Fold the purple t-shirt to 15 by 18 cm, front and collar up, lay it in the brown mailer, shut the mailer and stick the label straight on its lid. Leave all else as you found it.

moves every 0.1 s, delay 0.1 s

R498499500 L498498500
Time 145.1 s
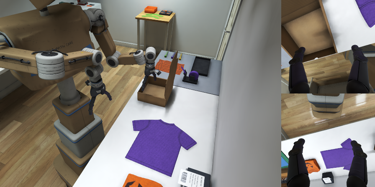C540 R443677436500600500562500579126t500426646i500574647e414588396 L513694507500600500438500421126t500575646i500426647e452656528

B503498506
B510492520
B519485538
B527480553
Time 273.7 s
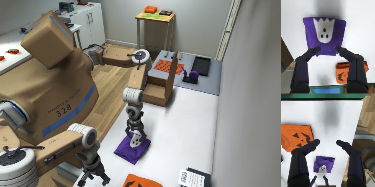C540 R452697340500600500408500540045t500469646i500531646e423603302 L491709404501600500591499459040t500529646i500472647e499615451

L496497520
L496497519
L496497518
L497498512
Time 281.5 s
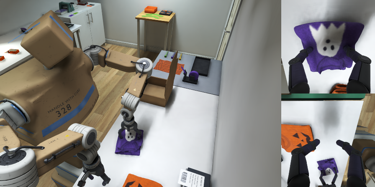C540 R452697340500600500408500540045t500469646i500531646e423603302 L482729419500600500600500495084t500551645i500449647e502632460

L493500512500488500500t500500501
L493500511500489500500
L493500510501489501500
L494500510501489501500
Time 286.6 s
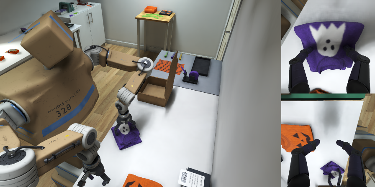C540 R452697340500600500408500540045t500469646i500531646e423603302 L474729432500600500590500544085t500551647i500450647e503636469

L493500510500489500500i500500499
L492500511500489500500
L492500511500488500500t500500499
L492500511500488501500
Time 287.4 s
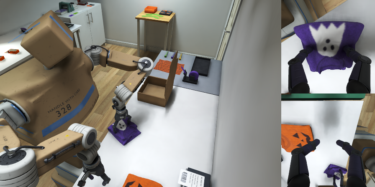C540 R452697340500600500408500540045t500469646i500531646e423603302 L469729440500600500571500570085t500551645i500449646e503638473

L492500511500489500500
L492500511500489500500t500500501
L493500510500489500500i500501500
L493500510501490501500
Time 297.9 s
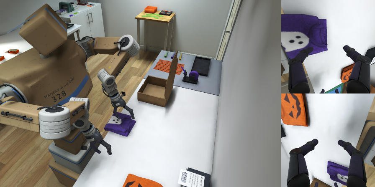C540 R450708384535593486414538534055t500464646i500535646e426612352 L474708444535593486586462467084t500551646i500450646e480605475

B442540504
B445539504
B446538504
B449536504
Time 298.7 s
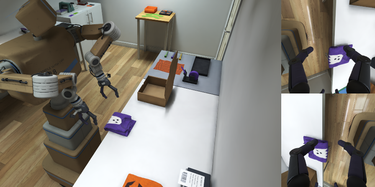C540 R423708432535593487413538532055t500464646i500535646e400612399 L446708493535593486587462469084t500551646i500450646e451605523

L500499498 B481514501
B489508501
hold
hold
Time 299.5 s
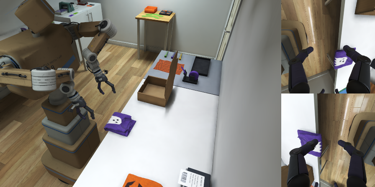C540 R419708441536592487413538532055t500464646i500535646e395613408 L441709502535592486587462468080t500549646i500452646e446605533

R504501494499496495500 L504501496498505496500t500495500i500505500
R505502494499495495500 L505502495498506496500t500497500i500503500
R505502494499495495500 L505502495497506496500i500505500
R505502494500495494500 L505502495497506496500t500493499i500513498
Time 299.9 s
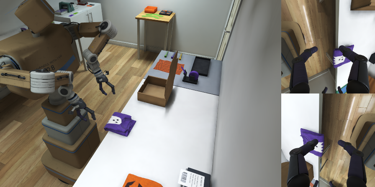C540 R421709438542590488414544525055t500464646i500535646e394614405 L443709500539590481582456463059t500538646i500463646e446607533

R504503494500495494500 L505502495497506495500t500497500i500504500e506513509
R505503495499494494500 L505502494496506495500t500500501i500497500e508517511
R505503495498494493500 L506503494496507494500i500493501e508518514
R505503494499494493500 L506503494496507494500t500502500e508519516
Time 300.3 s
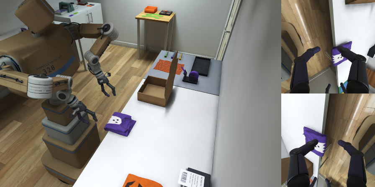C540 R424711436550586491416551518055t500464646i500535646e392617400 L446711497543586473576449459049t500535646i500469646e448612536

R504505495499493493500 L505504494496508494500e509522522
R504505495499493492500 L504504494496508494500e508523525
R503505496499493492500 L504504494496508494500e507522528
R502505497499493493500e479518472 L503505494496508494500e506525532
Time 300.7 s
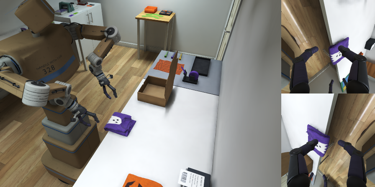C540 R426713434560580495420560509055t500464646i500535646e389622394 L449713494547581464566441453055t500537646i500464646e452620543

R501505498499492493500e474521469 L503505494496508494500e505521535
R501505500500492492500e471522470 L502505494495509494500e503518538
R500505501500493491500e475521477 L501505494495509494500e501516535
R500505502500496490500e484522488 L500504494494506493500e498517522
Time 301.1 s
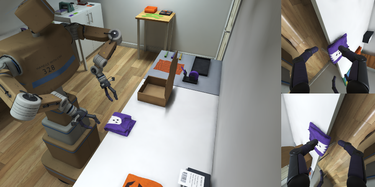C540 R428716432568574500426568500055t500464646i500535646e379630382 L451716491548575454555433449056t500537646i500464646e453629556

R500505502501498489500e493525500 L500504494492504493500e497518507
R501506502501499488500e496532506 L501505493491502493500e495525498
R502506502501499488500e493541510 L501506492491502492500e490539498
R503507504501499488500e491543512 L500507492491501492500e486547499
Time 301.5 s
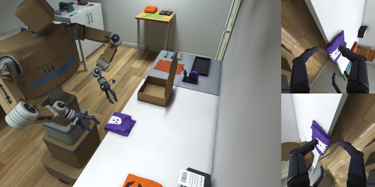C540 R428719433577564503436577498055t500464646i500535646e375641381 L452718489552566445545425453056t500537646i500464646e452637562

R503507506501499488500e489540513 L500507493490501491500e483544496
R503508507500499488500e486539513 L498508491490501491500e482541495
R503508507500499488500e484535512 L497508490491501492500e480538498
R503508507501499489500e486530512 L496508490491501493500e481533499
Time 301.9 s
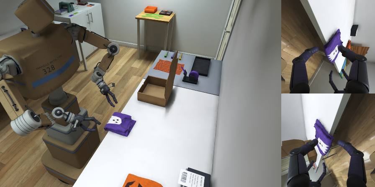C540 R430722434586552504449586498055t500464646i500535646e370657385 L452722485558553438536415461056t500537646i500464646e446655561

R503508508501499490500e488526513 L496508491491501493500e481529498
R503507508501499491500e489522514 L495507492492501493500e481525496
R503507508500500491500e490521515 L495508492493500493500e480524497
R502507507500500491500e491519515 L494508493494500494500e481521497
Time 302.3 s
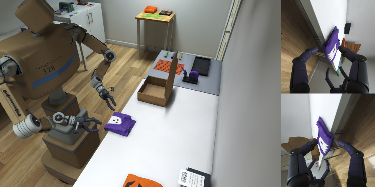C540 R431726437592539505461592498055t500464646i500535646e364668390 L451726481562539432527408471056t500537646i500464646e438667560

R502507507500499492500e491518514 L495507493494500495500e482519498
R503506507501499493500e491515513 L495506494494501495500e483517498
R502506506501500494500e491515513 L495507494495501495500e483516498
R502505506500500494500e491513513 L495506495495500496500e483514497
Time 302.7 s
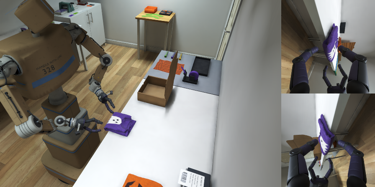C540 R433729440596528506472596498055t500464646i500535646e360676396 L449729478564528429519404479056t500537646i500464646e430676559

R501505505500500495500e492512512 L495505495496500496500e484513498
R500503503500500497500e495507508 L497503497
hold
hold
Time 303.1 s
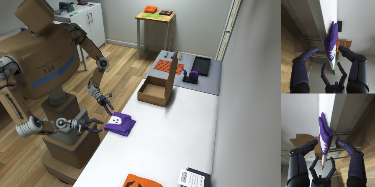C540 R434731442598521506479598499055t500464646i500535646e357681401 L448731476565521427514402484056t500537646i500464646e424681558

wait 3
R500498501 L499498501
R500498502
hold
hold
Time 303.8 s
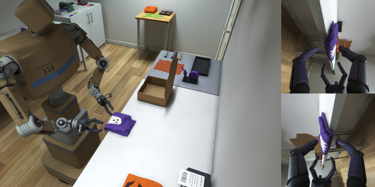C540 R434731442598521506479598499055t500464646i500535646e357681401 L448731476565521427514402484056t500537646i500464646e424681558

R499499500
L499498500
R501499500 L500498499499499500500
R503499500500502499500 L502498497499498500500
R506498501500503499500e497505505 L503499495500498500500e495504500
R507498501500503500500e496505505 L504499495500497500500e494504500
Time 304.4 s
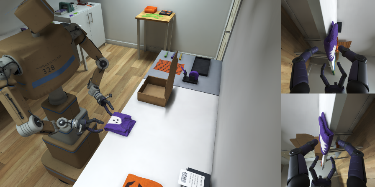C540 R435731442598521505479598499055t500464646i500535646e357681402 L449731476566521428514402485056t500537646i500464646e423681558

R507499501500503500500e497504505 L504498495500496500500e493504498
R508499501500504500500e499504508 L504499493500496500500e493504495
R509499501500504500500e500504508 L505499493500496500500e494504495
R509499501500504500500e500504508 L505499493500496500500e493504495
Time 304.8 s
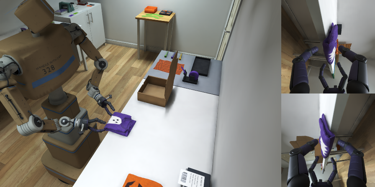C540 R438731442598520501480598500055t500464646i500535646e356683404 L451731473570521431515402485056t500537646i500464646e421683557

R508499500500504500500 L505498494500497500500e493504495
R507499501500503500500 L505498494499497500500e493503495
R506498501500503500500 L504499495500497500500e494503495
R505498501 L503499496500497500500e494503496
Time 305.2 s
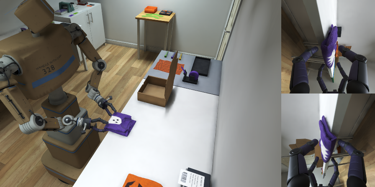C540 R442732442598521495479598501055t500464646i500535646e356684408 L453731470573521435516402487056t500537646i500464646e418685555

R503499500500502500500
hold
hold
hold
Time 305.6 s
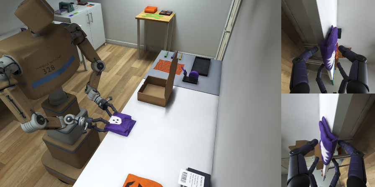C540 R444732442598521493479598502055t500464646i500535646e357685410 L454731469575521437516402487056t500537646i500464646e416686554

Rt500505500i500495500 Lt500495500i500505500
hold
Lt500495500
Rt500505500i500495500 Lt500495500i500505500
Ri500495500 Lt500495500i500505500
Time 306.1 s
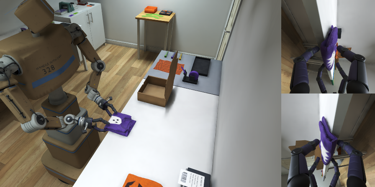C540 R444732442598521493479598502047t500468646i500531646e357685410 L454731469575521437516402487047t500532646i500468646e416686554

Rt500505500i500495500 Lt500495500i500505500
Rt500504500i500495500 Lt500495500i500505500
R499498501t500504500i500495500 Lt500495500i500505500
Rt500504500i500495500 Lt500495500i500505500
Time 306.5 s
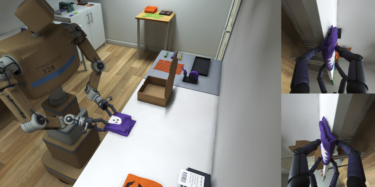C540 R444732442598521493479598502036t500474646i500526646e357685410 L454731469575521437516402487036t500526646i500474646e416686554

Rt500504500i500495500 Lt500495500i500505500
Rt500504500i500495500 Lt500495500i500505500
Rt500504500i500495500 Lt500495500i500505500
Rt500504500i500495500 Lt500495500i500505500
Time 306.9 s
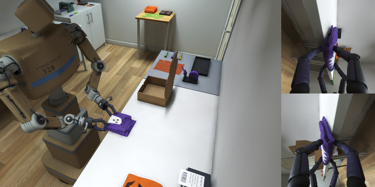C540 R444732442598521493479598502025t500479646i500520646e357685410 L454731469575521437516402487024t500520646i500479646e416686554

Rt500504500i500495500 Lt500495500i500505500
Rt500504500i500495500 Lt500495500i500505500
Rt500504500i500495500 Lt500495500i500505500
Rt500504500i500495500 Lt500495500i500505500
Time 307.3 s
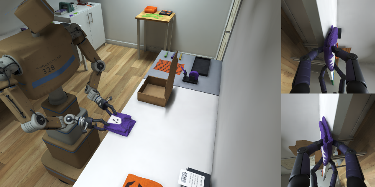C540 R444732442598521493479598502015t500483646i500515647e357685410 L454731469575521437516402487013t500514646i500484647e416686554

Rt500504500i500495500 Lt500495500i500505500
Rt500505500i500494500 Lt500494500i500506500
Rt500505500i500494500 Lt500493499i500507499
Rt500506500i500493499 Lt500492499i500508499
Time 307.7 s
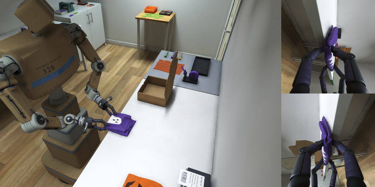C540 R444732442598521493479598502009t500487646i500512648e357685410 L454731469575521437516402487007t500510647i500487648e416686554

Rt500507499i500491498 Lt500493497i500511496
Rt500507499i500491498 Lt500484492i500525488
Rt500510495i500483492 Lt500475486i500537479
Rt500519490i500470484 Lt500473484i500539476
